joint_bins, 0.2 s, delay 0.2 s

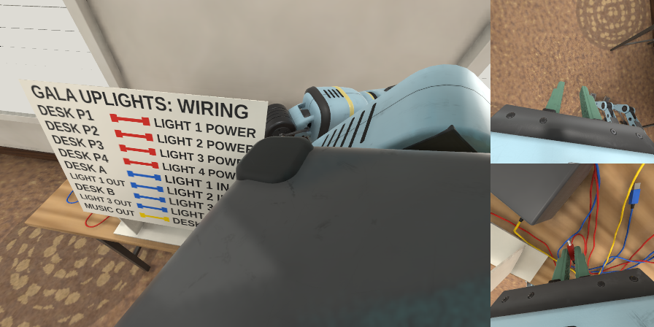R joints -38 77 44 140 -110 83 -121, 274 -410 93, 3 -2 -100, -32 -95 1, 10. L joints 86 125 -52 118 111 -76 -1, 288 570 332, 35 0 -94, -1 -100 0, 30. Torso joints 436. Base. Head -58 48. Camera 139 -67 565, 36 -57 -74, -85 -53 0

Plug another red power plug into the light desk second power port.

131 142 125 127 133 124 130 0 128 128 128 128 128 128 128 70 128 128 128 128 128 128
